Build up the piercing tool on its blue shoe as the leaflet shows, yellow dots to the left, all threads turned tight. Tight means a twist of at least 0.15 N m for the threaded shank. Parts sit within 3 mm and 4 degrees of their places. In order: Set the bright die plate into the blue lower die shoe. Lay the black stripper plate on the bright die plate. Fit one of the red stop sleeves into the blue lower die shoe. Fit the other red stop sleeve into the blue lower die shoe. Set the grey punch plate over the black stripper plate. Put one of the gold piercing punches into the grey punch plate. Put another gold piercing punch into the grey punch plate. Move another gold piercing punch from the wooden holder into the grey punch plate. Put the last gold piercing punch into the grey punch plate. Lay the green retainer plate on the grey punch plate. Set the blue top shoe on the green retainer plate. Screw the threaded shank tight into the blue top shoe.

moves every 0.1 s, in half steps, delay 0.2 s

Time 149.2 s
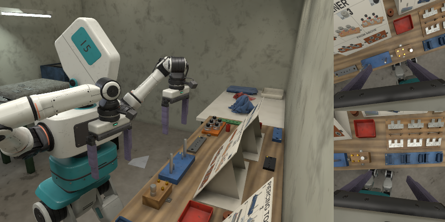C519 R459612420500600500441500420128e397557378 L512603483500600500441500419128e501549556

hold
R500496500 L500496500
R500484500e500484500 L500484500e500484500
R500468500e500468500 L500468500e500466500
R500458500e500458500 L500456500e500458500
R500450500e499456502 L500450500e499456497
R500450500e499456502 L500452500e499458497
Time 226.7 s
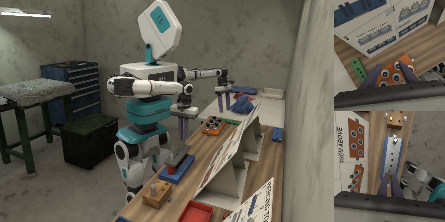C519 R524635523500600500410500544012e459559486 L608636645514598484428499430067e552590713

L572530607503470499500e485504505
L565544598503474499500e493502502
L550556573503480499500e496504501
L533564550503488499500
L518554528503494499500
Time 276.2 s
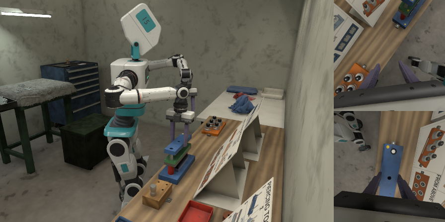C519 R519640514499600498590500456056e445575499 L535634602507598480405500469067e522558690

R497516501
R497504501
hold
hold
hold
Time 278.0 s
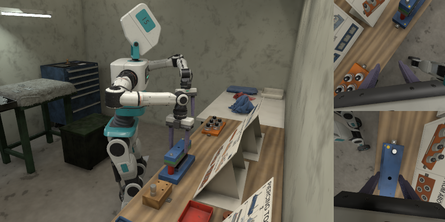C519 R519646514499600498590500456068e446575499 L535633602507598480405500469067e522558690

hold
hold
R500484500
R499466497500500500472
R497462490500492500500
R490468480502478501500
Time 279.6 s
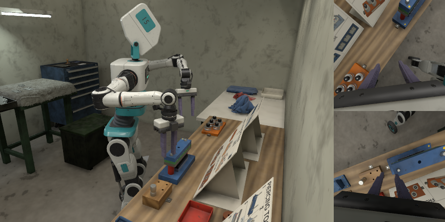C519 R502636478501600501564499577040e431577501 L535633602507598480405500469067e522558690

R460506416497410501500
R463510419497412501500
R467520431499424502500e515502499
R473528444499438502500e516502497
R484532462498460499500e509502499
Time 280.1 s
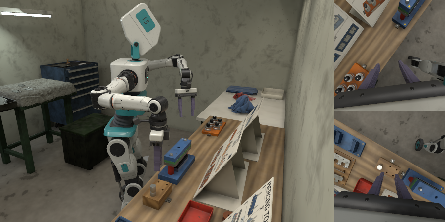C519 R493638457500600501494499600040e432576500 L535633602507598480405500469067e522558690

R492530482498480499500
R498518495498492499500
R501506498
hold
hold
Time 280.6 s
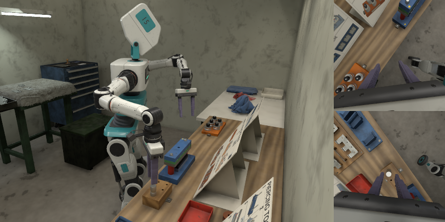C519 R490645450500600500468500595040e434576500 L535633602507598480405500469067e522558690

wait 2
R502510501
R504522499500498500500
R503538499
R501550498
R498542499
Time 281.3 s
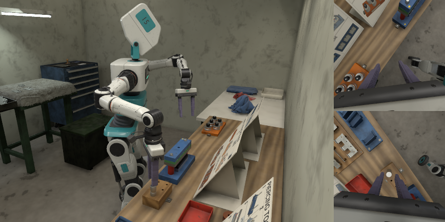C519 R490648450500600500468500595040e435576500 L535633602507598480405500469067e522558690

R500526500500500500460
R500512500
R500504500
hold
hold
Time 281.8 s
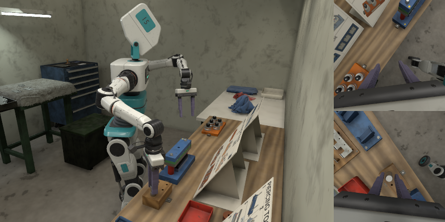C519 R490657450500600500468500595024e436576500 L535633602507598480405500469067e522558690

hold
R500488500
R500472500
R503448503500498500500
R506426508500492500500
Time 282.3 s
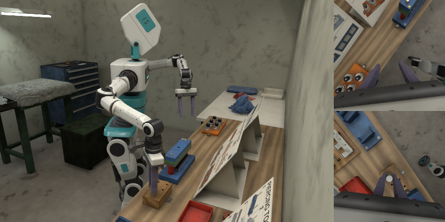C519 R490652450500600500467500594024e435576500 L535633602507598480405500469067e522558690

R508416518500482500500
R513420530500470500500
R522432546500452500500e495504502
R529446561502438501500e500506500
R534464572501428503500e502504501
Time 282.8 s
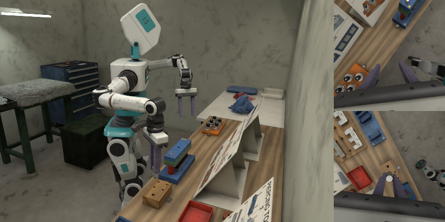C519 R493633457501600499445501584024e432576500 L535633602507598480405500469067e522558690

R537480579502420501500
R539492582502416501500
R538498584502414501500
R540500584502414501500
R539500582502416501500
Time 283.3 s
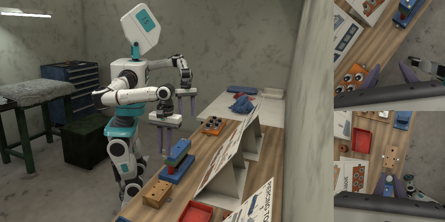C519 R504628481500600499401500513024e433576500 L535633602507598480405500469067e522558690

R539500582503416499500
R539500582503416499500
R537498581502418501500
R534500576500422500500
R530504566500434500500
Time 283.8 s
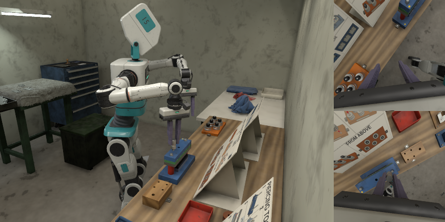C519 R513628502500600500417500444024e439574499 L535633602507598480405500469067e522558690

R524506553502446501500
R516510533502464501500
R508512518500482500500
R504508508
R501502503501498498500
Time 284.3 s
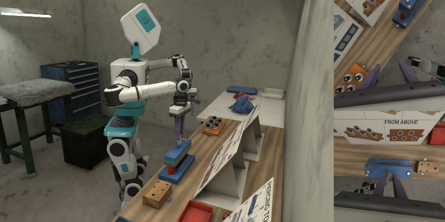C519 R519631514500600500450499413024e446574499 L535633602507598480405500469067e522558690

hold
hold
R501506498499498502500
R501514498
R500516500500498500500
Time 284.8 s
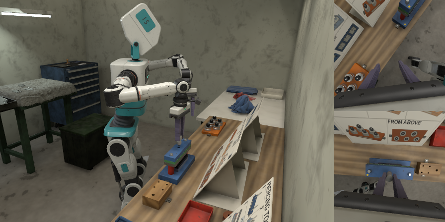C519 R519631514500600500451500413024e446574499 L535633602507598480405500469067e522558690

R498514499
R500508500
hold
hold
R500502500500550500500
R500502500500600500500
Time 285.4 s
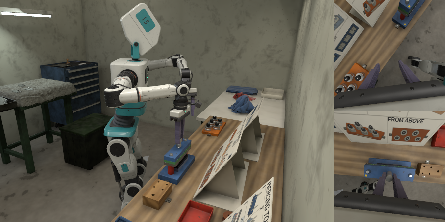C519 R519634514500600500452500412024e446574499 L535633602507598480405500469067e522558690

R500502500500614500500
R500502500500614500500
R500502500500616500500
R500502500500616500500
R500502500500616500500
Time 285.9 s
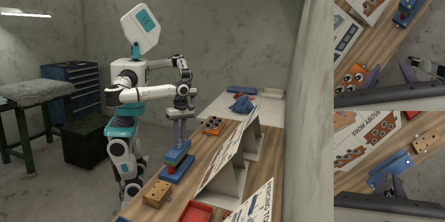C519 R519634514500600500401500486024e446574499 L535633602507598480405500469067e522558690

R500502500500616500500
R500502500500616500500
R500502500500616500500
R500502500500616500500
R500502500500616500500
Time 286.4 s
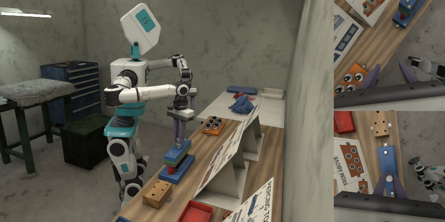C519 R518634514500600500444499583024e445574499 L535633602507598480405500469067e522558690

R500502500500616500500
R500502500500616500500
R500502500500616500500
R500502500499616502500
R500502500499616502500
